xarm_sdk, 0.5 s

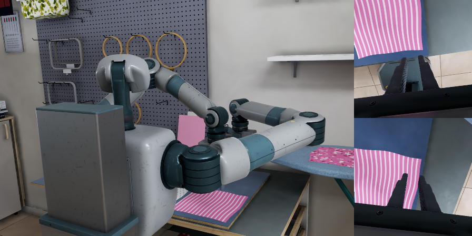R 614 -153 152, 0 0 -100, 0 -100 0, 26. L 404 -139 151, 0 0 -100, 0 -100 0, 26. Base. Camera -723 -638 657, 85 50 -20, 50 -87 -4
right.set_servo_cartesian([614.0, -153.3, 151.7, -179.8, 0.2, 0.1])
right.set_gripper_position(173)
left.set_servo_cartesian([404.4, -139.4, 151.1, -179.9, 0.2, -0.1])
left.set_gripper_position(174)
base.move(0.0, 0.0, 0.0)

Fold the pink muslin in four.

right.set_servo_cartesian([624.4, -167.0, 103.8, -178.9, 0.0, -0.3])
left.set_servo_cartesian([407.9, -159.3, 103.7, -178.9, 0.0, -0.5])
base.move(0.0, 0.1, 0.0)
